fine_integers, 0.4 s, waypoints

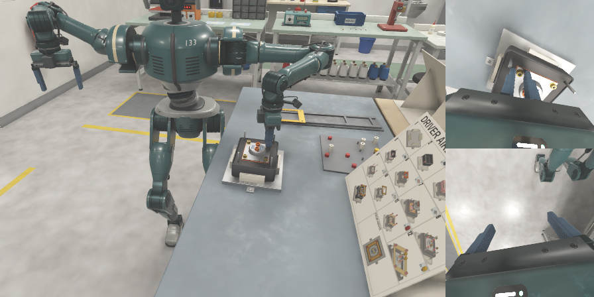R 250 -379 235, 0 0 -100, -18 98 0, 110. L 342 342 89, 1 0 -100, 100 2 1, 18. Base. Camera 1163 213 604, -83 -3 -56, -4 100 1
24983,-37921,23493,2861,-31244,-1,11000,34249,34232,8887,21893,22423,129,1822,0,0,0

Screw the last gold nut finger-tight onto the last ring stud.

24979,-37919,23491,2861,-31244,-2,11000,34247,34238,8895,21906,22412,126,22,24,-7,4
